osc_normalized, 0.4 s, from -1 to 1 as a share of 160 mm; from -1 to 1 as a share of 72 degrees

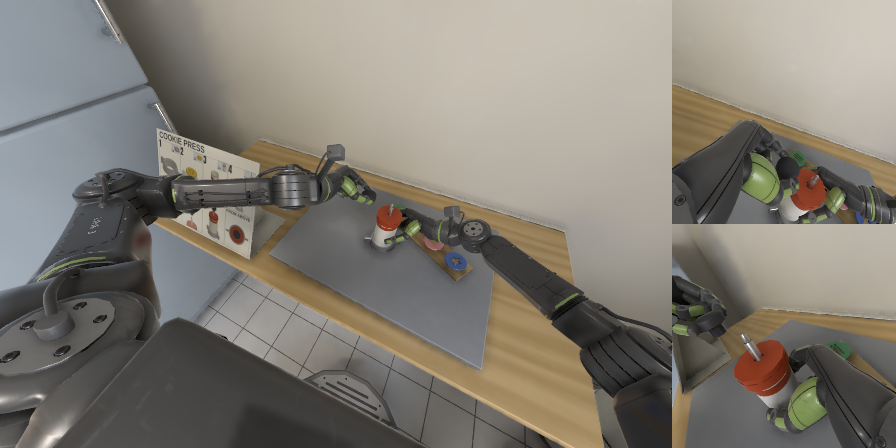R 530 57 76, -40 75 -53, 89 46 -1, 51, tips 15 13 124, 24 79 125, 7 80 125, -10 43 56, -22 42 51. L 517 125 209, 34 -72 -61, -91 -42 0, 19, tips 15 -21 124, 15 -65 125, 6 -44 63, -10 -42 57, -22 -41 52. Base. Camera 96 32 586, 60 25 -76, 39 -92 0

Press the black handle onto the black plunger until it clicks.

[0.001, -0.002, -0.001, 0.000, 0.000, 0.000, 0.24, 0.000, 0.000, 0.000, 0.000, 0.000, 0.000, 0.000, 0.000, 0.000, 0.000, 0.000, 0.000, 0.000, 0.000, 0.000, 0.054, -0.318, 0.072, 0.000, 0.000, 0.000, 0.92, 0.000, 0.000, 0.000, 0.000, 0.000, 0.000, 0.000, -0.006, 0.003, 0.000, 0.000, 0.000, -0.002, -0.006, -0.005, 0.000, 0.000, 0.000]
